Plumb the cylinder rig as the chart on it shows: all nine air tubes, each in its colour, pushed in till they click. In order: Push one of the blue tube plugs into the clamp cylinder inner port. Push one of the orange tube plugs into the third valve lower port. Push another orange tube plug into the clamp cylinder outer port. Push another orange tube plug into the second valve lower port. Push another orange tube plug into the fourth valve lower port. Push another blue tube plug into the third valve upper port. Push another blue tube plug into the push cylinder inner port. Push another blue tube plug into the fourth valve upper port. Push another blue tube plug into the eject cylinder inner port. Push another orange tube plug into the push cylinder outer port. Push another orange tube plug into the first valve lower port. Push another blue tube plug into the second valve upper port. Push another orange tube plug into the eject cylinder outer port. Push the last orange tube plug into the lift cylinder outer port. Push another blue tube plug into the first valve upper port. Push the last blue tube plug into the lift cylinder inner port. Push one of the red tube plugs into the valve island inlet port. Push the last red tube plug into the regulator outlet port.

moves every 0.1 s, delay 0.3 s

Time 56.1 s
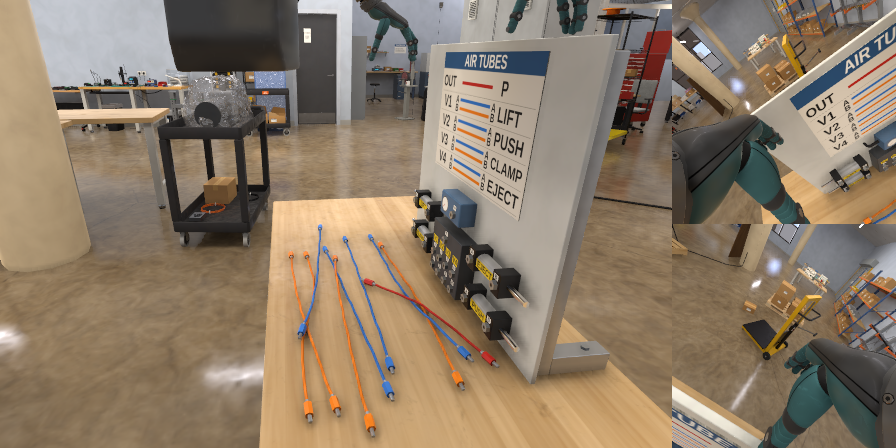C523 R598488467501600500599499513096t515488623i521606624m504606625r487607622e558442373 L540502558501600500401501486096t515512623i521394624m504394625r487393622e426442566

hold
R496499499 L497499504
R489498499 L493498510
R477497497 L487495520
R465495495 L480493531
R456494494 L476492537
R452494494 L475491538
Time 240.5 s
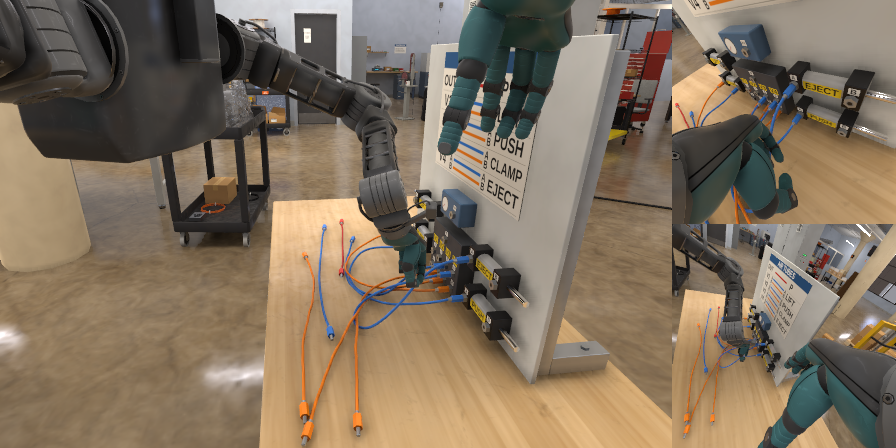C523 R532516342486598510559500580096t515488623i521606624m504606625r487607622e442487292 L541610427512595470455478413009t517470606i518436608m506457574r490460566e518532505

L483512476502518497500
L483511476502518497500
L483511475502518497500
L482511475501518496500
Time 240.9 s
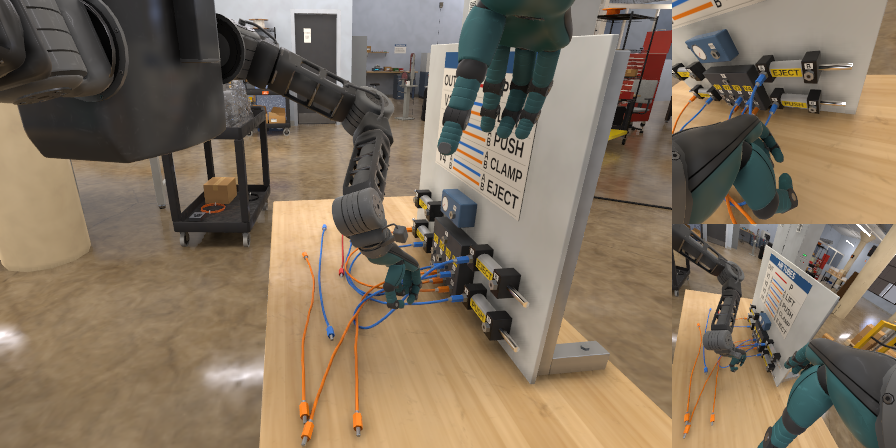C523 R532516342486598510559500580096t515488623i521606624m504606625r487607622e442486292 L534615416508595471432484428009t517470606i518436608m506457574r490460566e519534496

L481511475501518496500
L481511475501518496500
L481511474500519496500
L481512475500519496500
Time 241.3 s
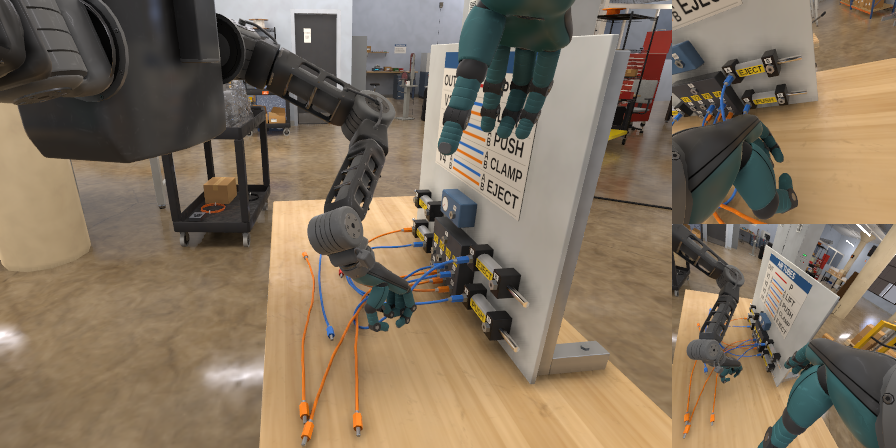C523 R532516342486598510559500580096t515488623i521606624m504606625r487607622e442486292 L526620405505596472414490449009t517470606i518436608m506457574r490460566e518536487

L481512476500518496500
L482512476500517497500
L485515480500514497500
L489519486500510498500
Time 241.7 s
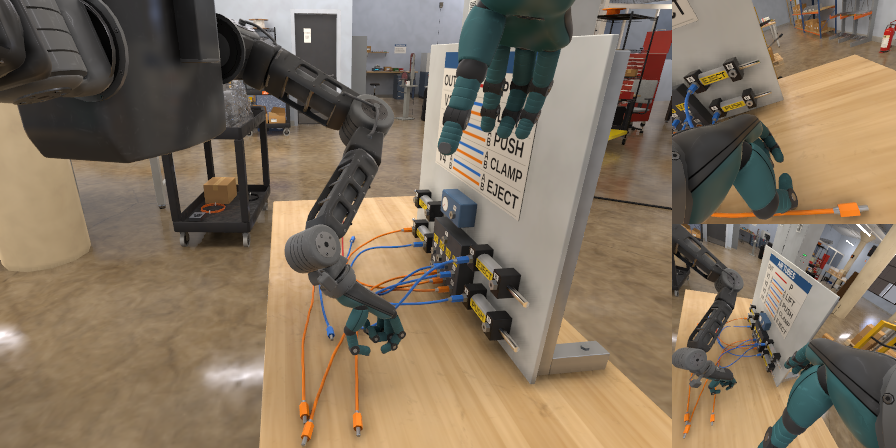C523 R532516342486598510559500580096t515488623i521606624m504606625r487607622e442487292 L518625394503596473403496475009t517470606i518436608m506457574r490460566e517537478

L493520492499506499500e493506489
L497516497e495503491
L500510500500500500500e498501496
hold
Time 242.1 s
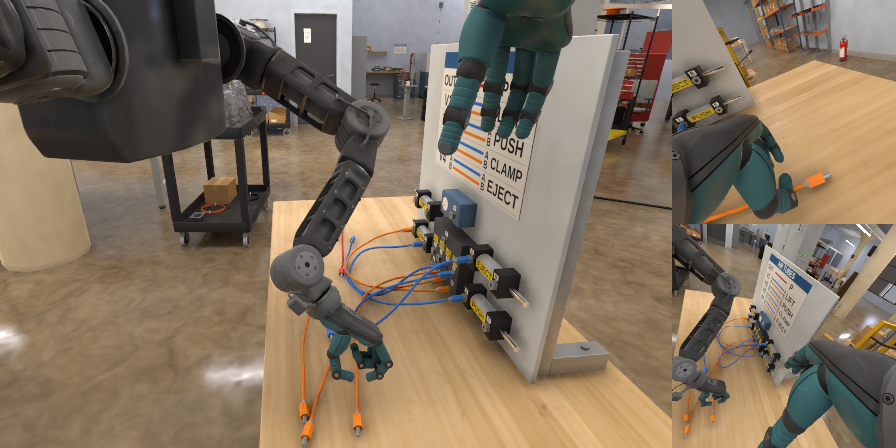C523 R532516342486598510559500580096t515488623i521606624m504606625r487607622e442487292 L512632386502596473400501496009t517470606i518436608m506457574r490460566e514540471

hold
L501500500
hold
hold
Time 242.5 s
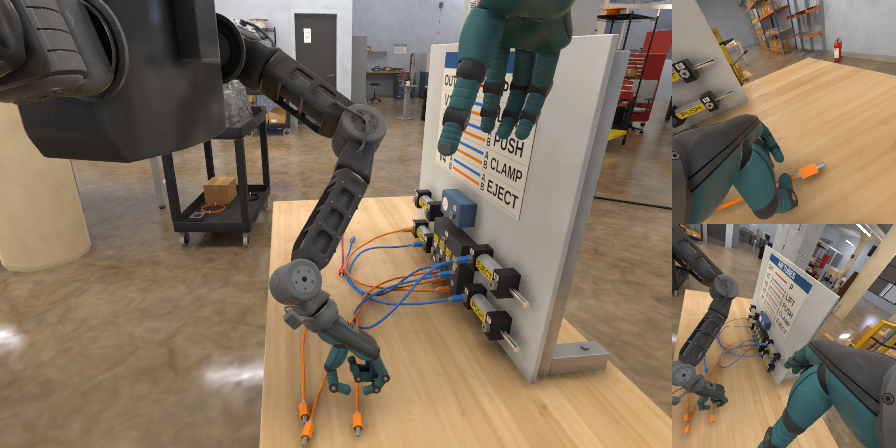C523 R531516342486598510559500580096t515488623i521606624m504606625r487607622e442487292 L511636385502596472400501498009t517470606i518436608m506457574r490460566e512541468

L500503496
L500507491
L499511487
L499514487500501499500
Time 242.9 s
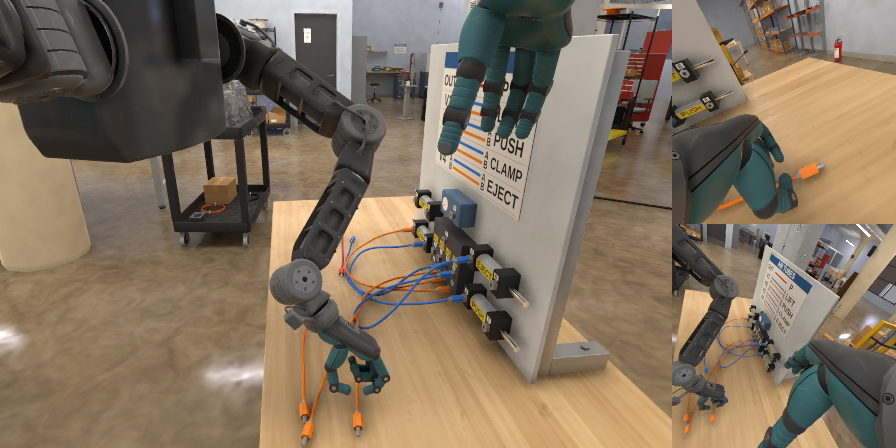C523 R532516342486598510559500580096t515488623i521606624m504606625r487607622e442486292 L511636385502596472400501498009t517470606i518436608m506457574r490460566e512541468

L500514492
L500512496
L500509499
L500506500
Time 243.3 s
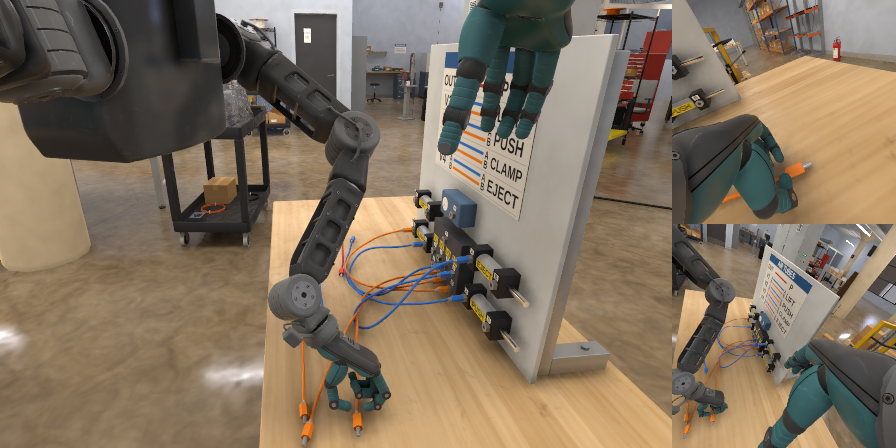C523 R532516342486598510559500580096t515488623i521606624m504606625r487607622e442486292 L511642379502596472400502499009t517470606i518436608m506457574r490460566e509544463

L500503500
hold
L500500500
hold
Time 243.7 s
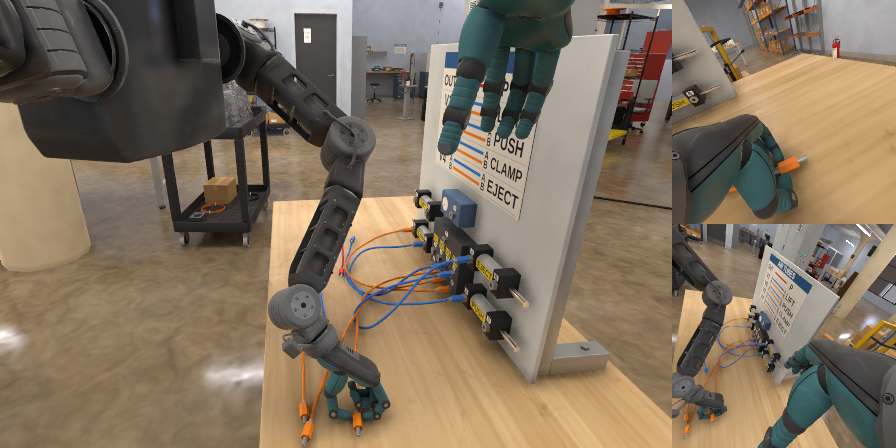C523 R532516342486598510559500580096t515488623i521606624m504606625r487607622e442486292 L511645379502596472400502499009t517470606i518436608m506457574r490460566e506546462

Lt500495500i501505500
hold
Li501506500
Lt500502500i500501499
Lt501494496i501508495m500500498r500500499
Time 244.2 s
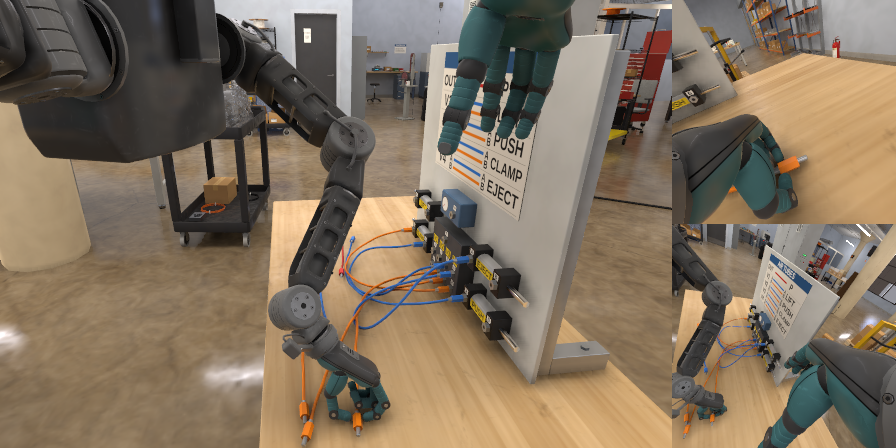C523 R532516342486598510559500580096t515488623i521606624m504606625r487607622e442486292 L511645379502596472400502499007t517469606i518437608m506457574r490460566e506546462

Lt502485491i503515490m500500497r500500497
Lt503479487i504519487m500500497
Lt502481489m500500497r500500497
Lt502481489i504521486m500500497r500500497
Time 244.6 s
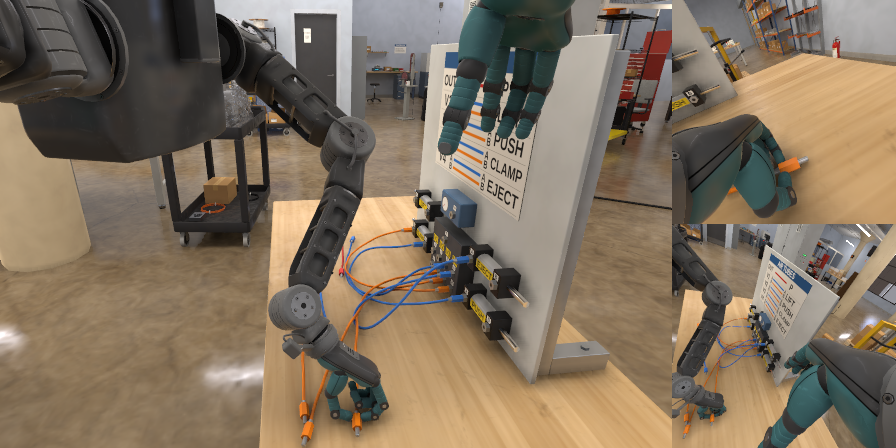C523 R532516342486598510559500580096t515488623i521606624m504606625r487607622e442486292 L511645379502596472400502499003t517467606i518441607m506457574r490460566e506546462

Lt502481490i504521486m500500497
Lm500500497r500500497
L500500500i504521485m500500497
L500496500m500500497r500499497
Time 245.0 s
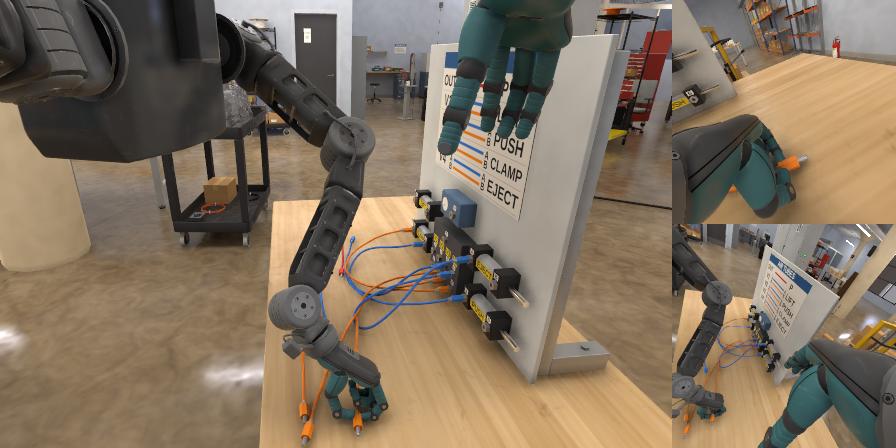C523 R532516342486598510559500580096t515488623i521606624m504606625r487607622e442486292 L511645379502596472400502499000t518464604i519441608m506457570r490460562e506546462

L500491500500499501500
L503483502500497501500m500499498r500499498e507495507
L506478505500493501500
L511476512501487503500e511488508
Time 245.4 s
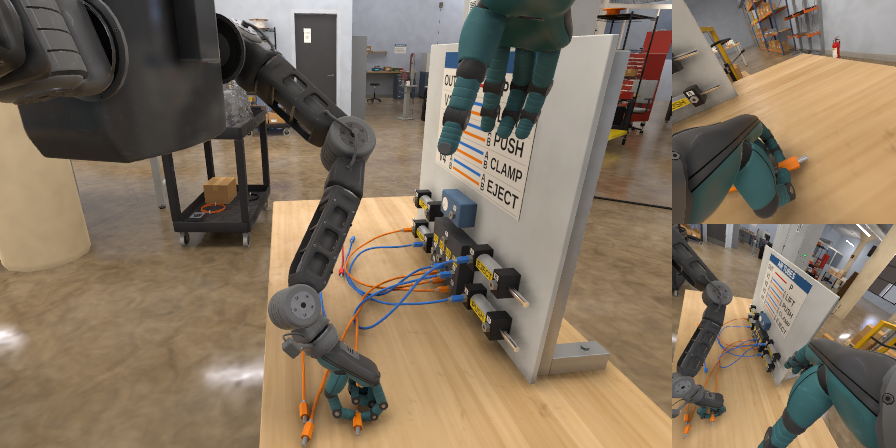C523 R531516342486598510559500580096t515488623i521606624m504606625r487607622e442486292 L511644379502596472400502499000t518464605i518441608m506457566r490459558e507546462

L516477517500481504500i505521484m500499499r500499499e511488510
L520478521500477505500
L521481524500474506500
L522483523499474505500
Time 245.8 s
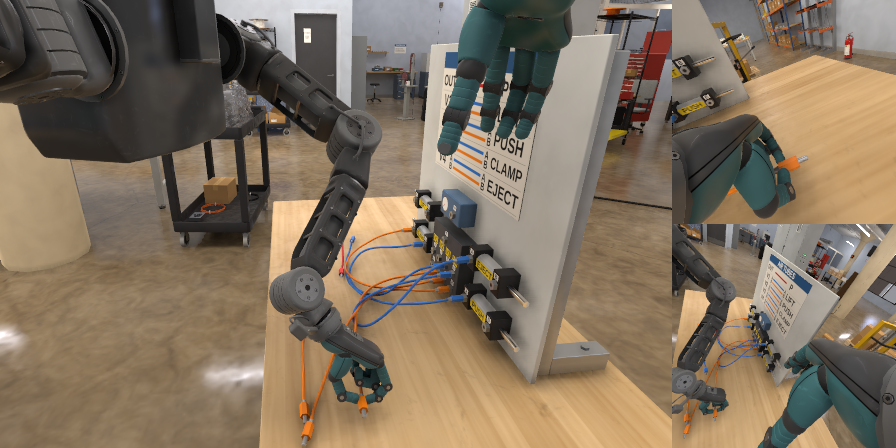C523 R531516342486598510559500580096t515488623i521606624m504606625r487607622e442486292 L514636382503596473401499488001t518464605i518441608m506456564r490458557e510542465

L522487523498474505500
L522491523498474505500
L522493523497474505500
L521495523497473504500
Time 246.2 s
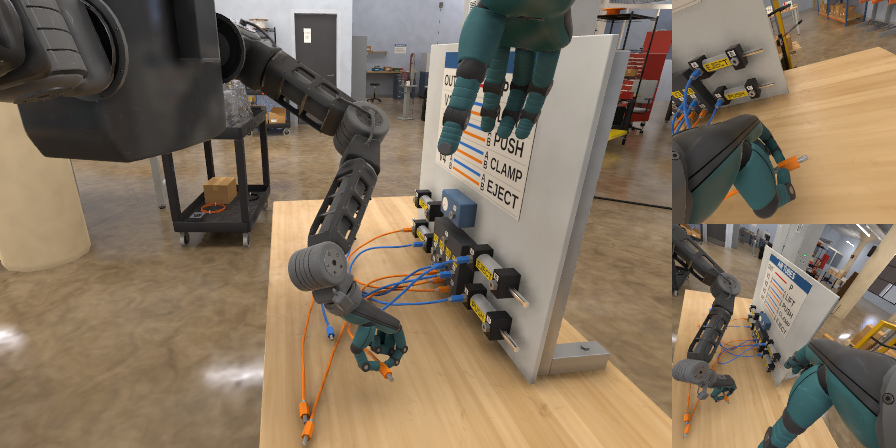C523 R532516342486598510559500580096t515488623i521606624m504606625r487607622e442486292 L523627391505596473412492453001t518464605i518441608m506455563r490457556e514540472

L522496523497473504500
L522498523496474503500
L523500523496474503500
L522504523496474503500
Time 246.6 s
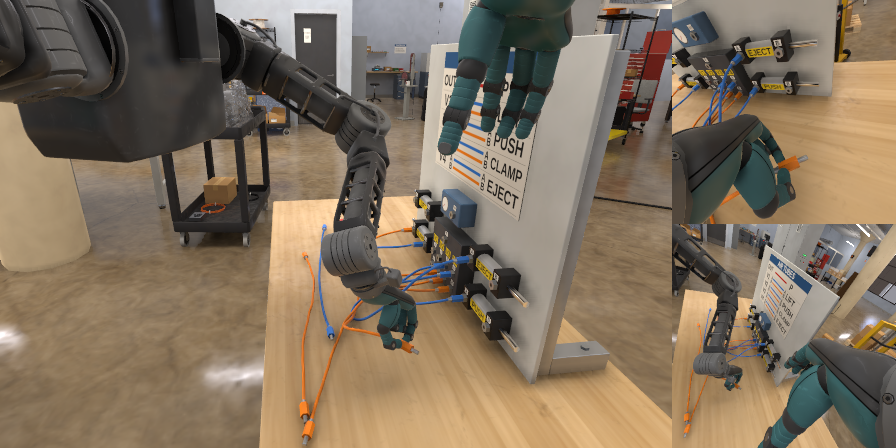C523 R532516342486598510559500580096t515488623i521606624m504606625r487607622e442486292 L532624402510595471439483423001t518464605i518441608m506455563r490457556e515540479

L521507522495474502500
L522509522495475501500
L523510521495477501500
L524510517496482500500
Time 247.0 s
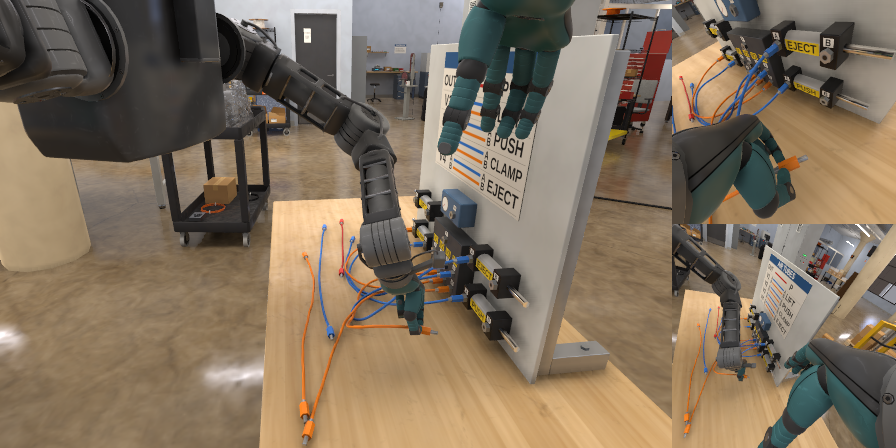C523 R532516342486598510559500580096t515488623i521606624m504606625r487607622e442486292 L542624412517594470474475407001t518464605i518441608m506455563r490457556e515542485

L524510512498488500500
L524509506499494500500
L523509503
L518506503500500499500
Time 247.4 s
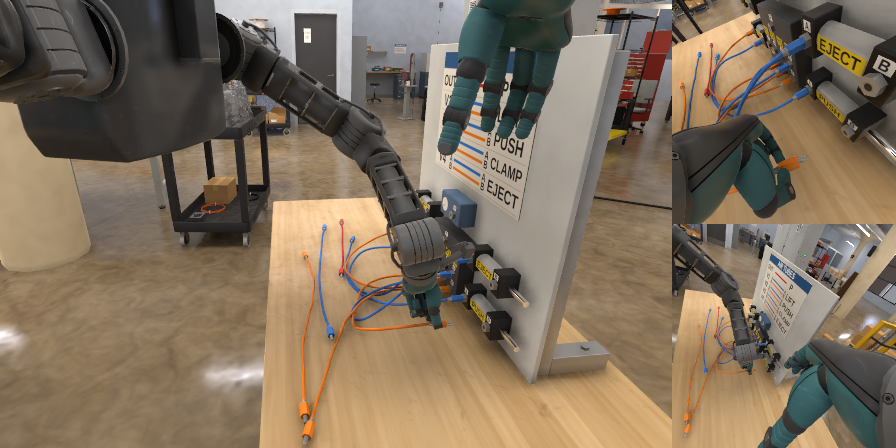C523 R532516342486598510559500580096t515488623i521606624m504606625r487607622e442486292 L552628421526592471506468405001t518464605i518441608m506455563r490457556e514544488

L511504501
L506502500
hold
Lt502482490i505522483r500499500
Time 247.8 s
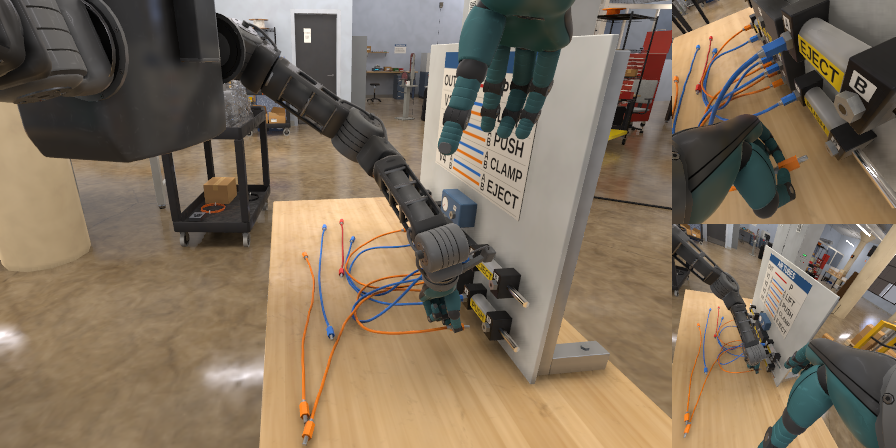C523 R532516342486599510559500580096t515488623i521606624m504606625r487607622e442486292 L562631423528592471512467406001t518464605i518441608m506455563r490457556e513544485

hold
hold
L504500500500499498500
L509501500500498497500
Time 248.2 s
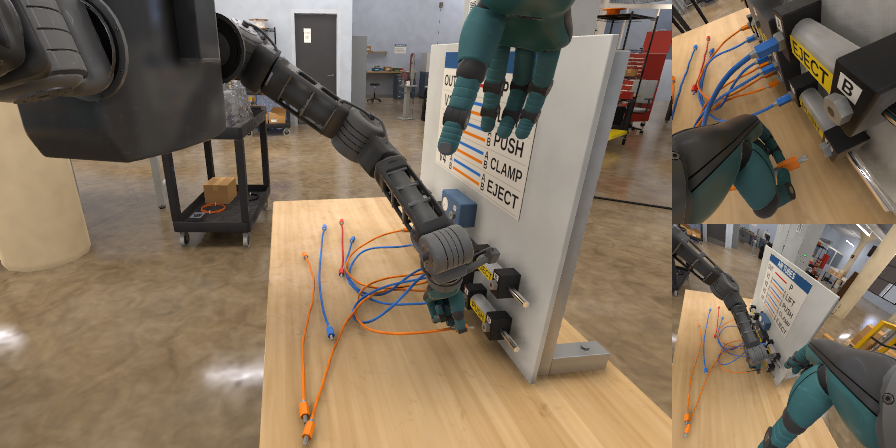C523 R532516342486598510559500580096t515488623i521606624m504606625r487607622e442486292 L563632423528592471511467406001t518464605i518441608m506455563r490457556e513544484

L510501499500498497500
L510501500500498498500
L509501501
L507500501
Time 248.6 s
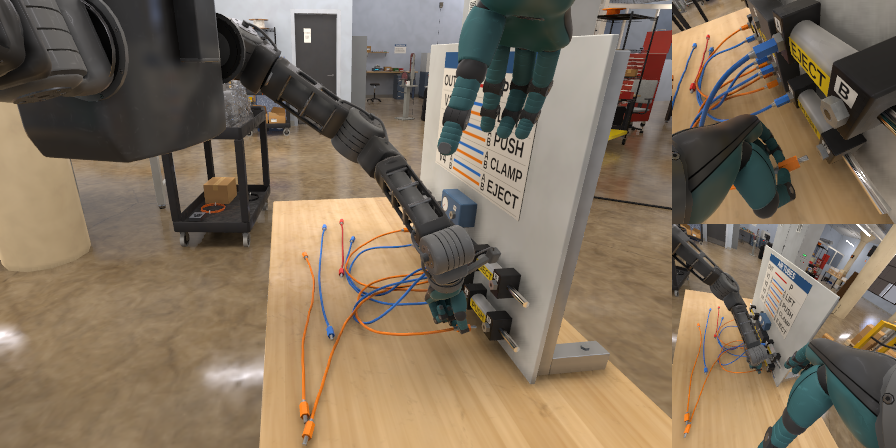C523 R532516342486598510559500580096t515488623i521606624m504606625r487607622e442486292 L565632423531591472512467406001t518464605i519441608m506455563r490457556e513544483

L506499501
L505499501500500499500
hold
hold
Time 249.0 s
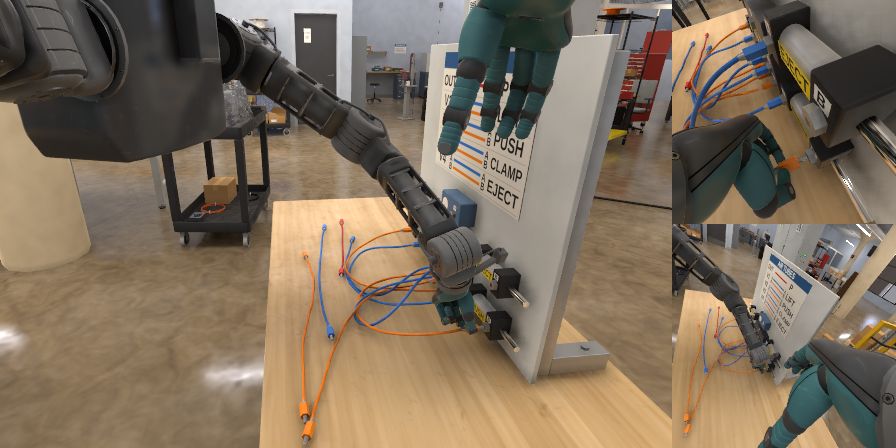C523 R532516342486598510559500580096t515488623i521606624m504606625r487607622e442486292 L569632423533590472513467407001t518464605i519441608m506455563r490457556e513544481

L505498501500498501500
L507497502500497503500
L509496503
L511496504500499500500
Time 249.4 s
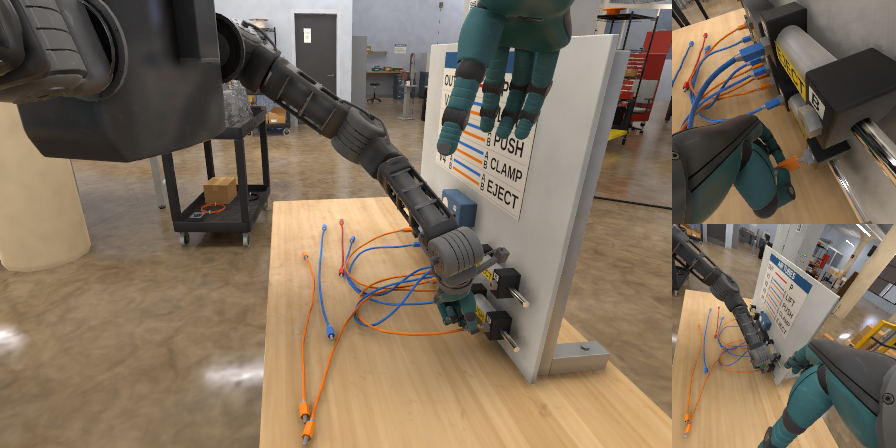C523 R531516342486598510559500580096t515488623i521606624m504606625r487607622e442486292 L570632423533590472512466407001t518464605i518441608m506455563r490457556e513543481

L511496504
L514496505501499498500
L516496505
L518496505t505483492i505522482
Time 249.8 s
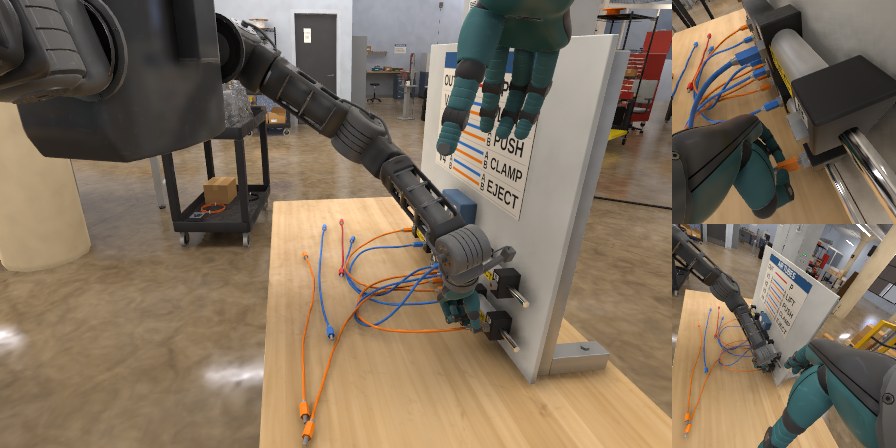C523 R531516342486598510559500580096t515488623i521606624m504606625r487607622e442486292 L571632423531591473516467407001t516464605i518441608m506455563r490457556e514543479

L518495506t506481489i505521485
L516495507
L514496507
L514497506
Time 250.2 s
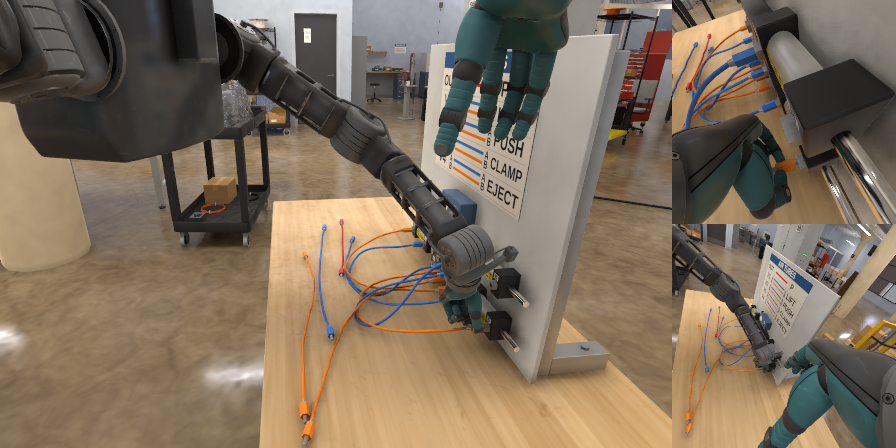C523 R531516342486598510559500580096t515488623i521606624m504606625r487607622e442486292 L573632424532591473516467407001t514464605i518441609m506455563r490457556e514542477

L509498504500500499500
L503500502500501500500
L498501500500501501500
L494503498500501502500
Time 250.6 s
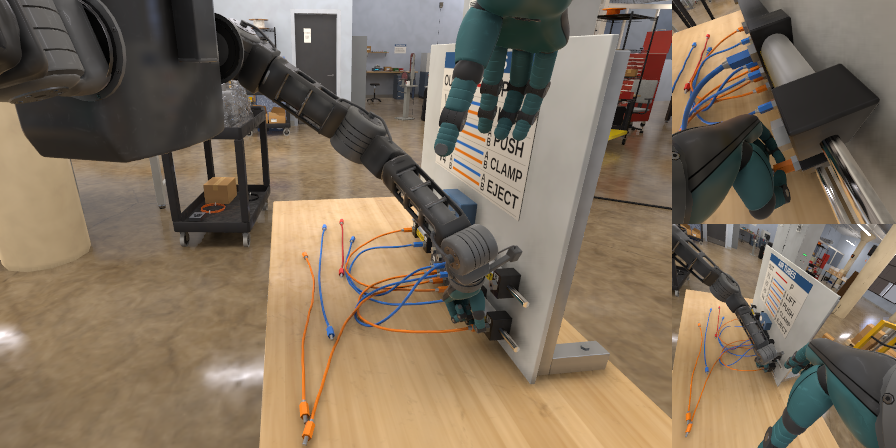C523 R531516342486598510559500580096t515488623i521606624m504606625r487607622e442486292 L574632424532591473516467407001t513464605i518441609m506455563r490457556e514542477

hold
hold
L496502499
hold
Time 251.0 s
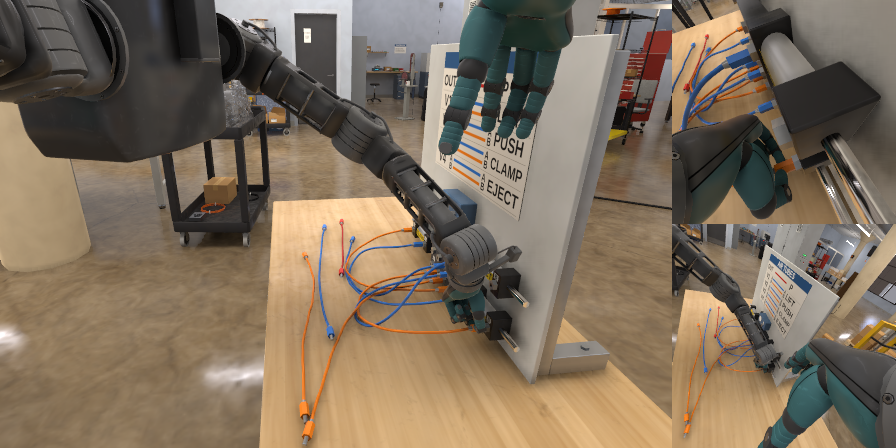C523 R532516342486599510559500580096t515488623i521606624m504606625r487607622e442486292 L574632423531591473515467407001t515464605i518441609m506455563r490457556e513543477

Lt503485492i504517489
Lt501495498i501506497
Lt500501500i500499500
Lt500504501i500497500
Lt499505501i499495500
L497502499
Lt500501499
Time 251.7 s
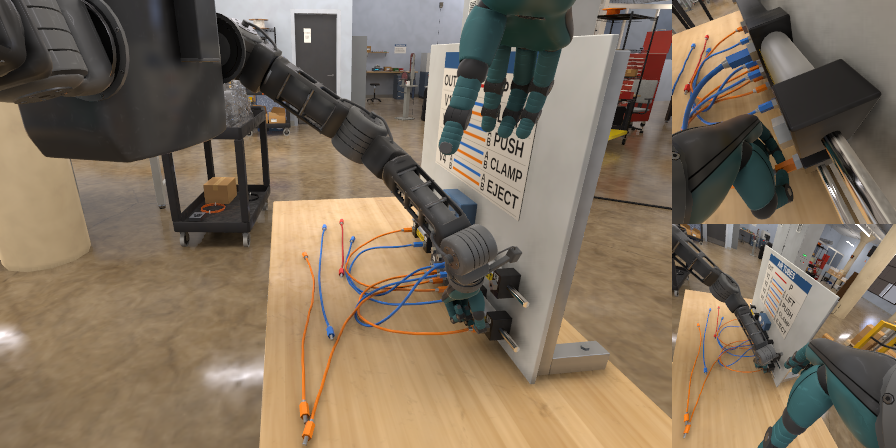C523 R532516342486599510559500580096t515488623i521606624m504606625r487607622e442486292 L573632423531591473515467407002t516465605i518441609m506455563r490457556e513543477

Lt501500499i500499499m500501504r500502503
Lt502500500m500502507r500501505
Lt502501501m500502507r500501505
Lm500500506r500501506
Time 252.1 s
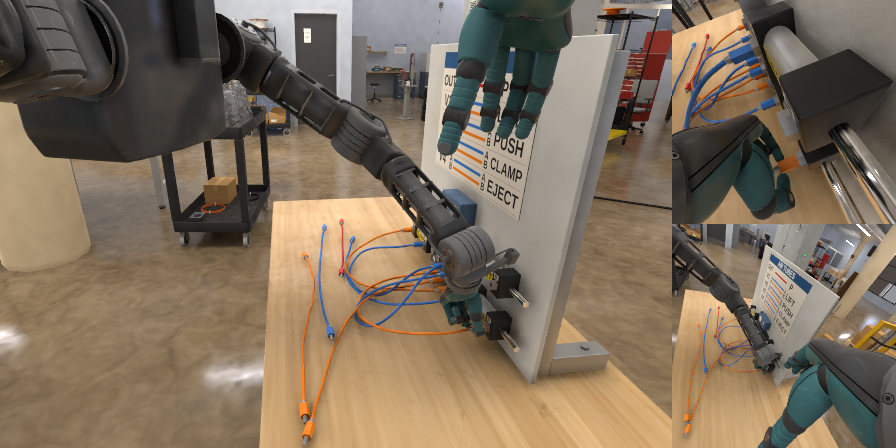C523 R531516342486598510559500580096t515488623i521606624m504606625r487607622e442486292 L572632423530591473515467407009t515469606i517436609m506455563r490457556e513543477

Lm500500504
L499500500r500501504
L497499500
L494497500m500500501
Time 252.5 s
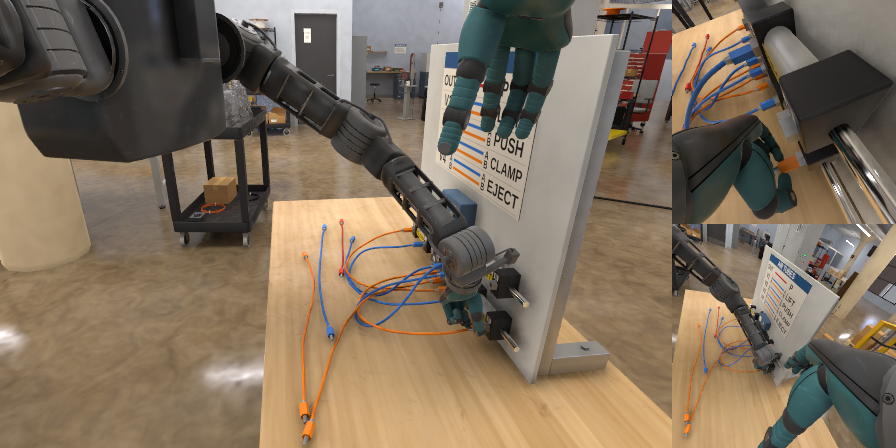C523 R532516342486598510559500580096t515488623i521606624m504606625r487607622e442486292 L572632423530591473515467407008t517470606i517435608m506457571r490458562e513543477

L490492499i500501500
L487486498e502500514
L484483497501503500500
L480483495501506501500
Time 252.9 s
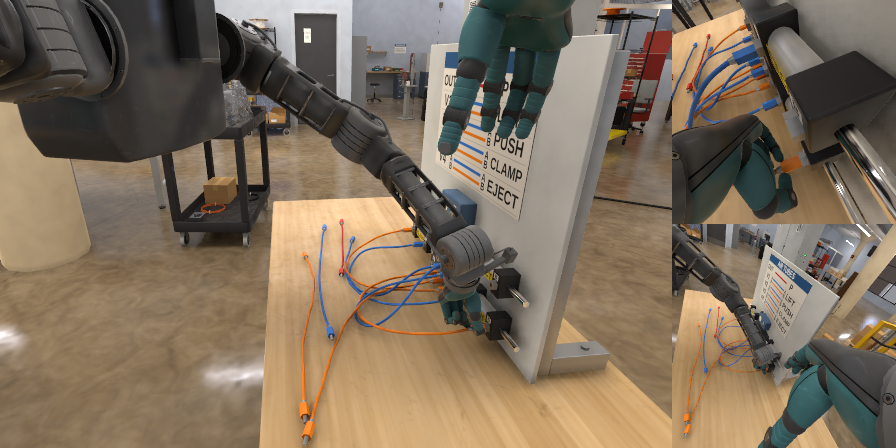C523 R532516342486598510559500580096t515488623i521606624m504606625r487607622e442486292 L571632423530591473515467407009t517470606i517435608m506457574r490459566e513543479

L477486492502511501500
L474492491503514500500
L472495489503516500500
L472496489503517500500
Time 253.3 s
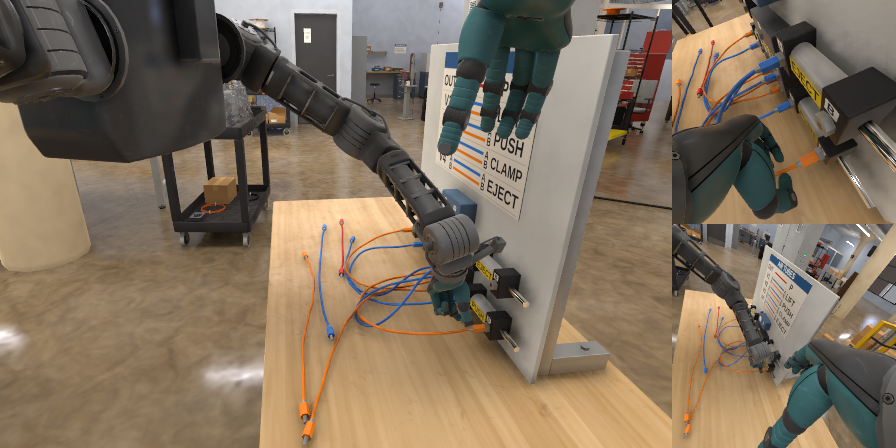C523 R532516342486598510559500580096t515488623i521606624m504606625r487607622e442486292 L564625421529592472511468406008t517470606i518436608m506457574r490459566e515542485

L473496489504518499500
L472497489504518499500
L472498488503518499500
L472500489503517499500
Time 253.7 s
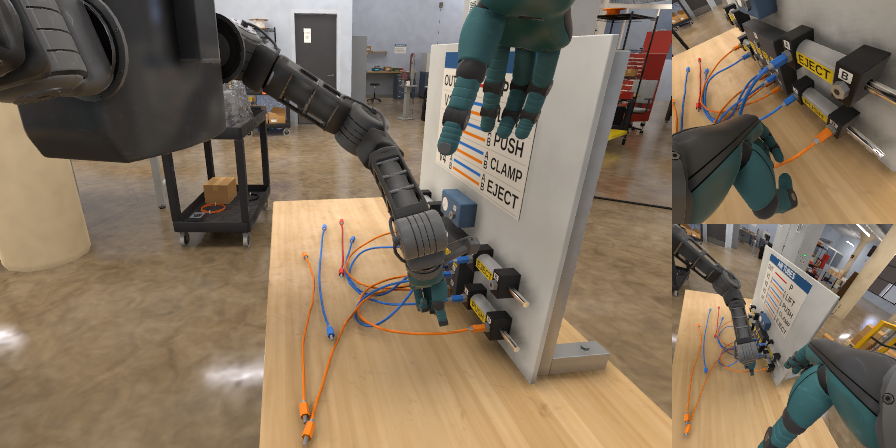C523 R532516342486598510559500580096t515488623i521606624m504606625r487607622e442486292 L552622417522593470489472405008t517470606i518436608m506457574r490459566e515541487

L472502489503517498500
L472503489503518498500
L472503489503518498500
L472503488503517498500
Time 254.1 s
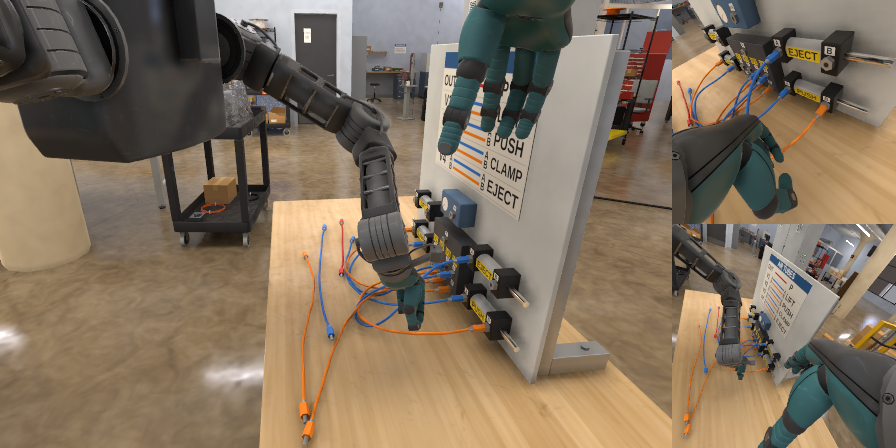C523 R532516342486598510559500580096t515488623i521606624m504606625r487607622e442486292 L540622412516594470464478410008t517470606i518436608m506457574r490459566e516541487

L472504488503517497500
L472504489503518497500
L472503489502518497500
L472503488502517497500
